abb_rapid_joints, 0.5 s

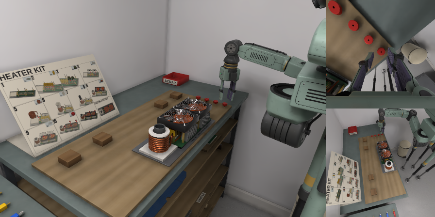R joints 101 100 -79 99 101 -99 -137, 547 -389 69, 0 0 -100, -68 -73 0, 36. Torso joints 618. Base. Camera 183 724 514, 50 -75 -42, -82 -57 4
MoveAbsJ [101.1,99.7,-79.4,99.1,101.5,-98.7,-137.4], vmax, fine, tool0;
g_MoveTo 36.4;
Set_torso [618.0];
Set_base [0.0,0.0,0.0];

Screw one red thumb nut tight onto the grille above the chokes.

MoveAbsJ [101.5,97.8,-80.8,100.4,99.3,-97.5,-136.9], vmax, fine, tool0;
Set_base [0.1,0.0,0.0];
